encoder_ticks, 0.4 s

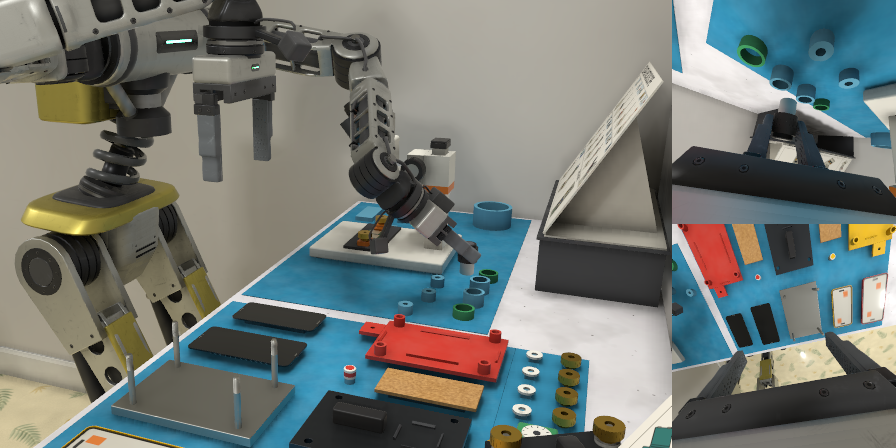R joints 95 68 -77 114 -81 105 -132, 380 -300 1037, 0 0 -100, 0 -100 0, 110. L joints 85 2 -121 71 45 -78 -59, 588 75 830, 65 40 -64, -53 85 0, 30. Torso joints 398. Base. Camera 774 -1021 1211, -34 89 -30, 93 36 1
3125,2822,1174,3347,1127,3245,541,110,3010,2069,669,2853,2563,1164,1379,30,398,0,0,2048

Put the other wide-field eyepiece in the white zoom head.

3121,2824,1172,3350,1123,3240,541,110,3073,2163,774,3018,2776,925,1620,25,402,0,0,2048
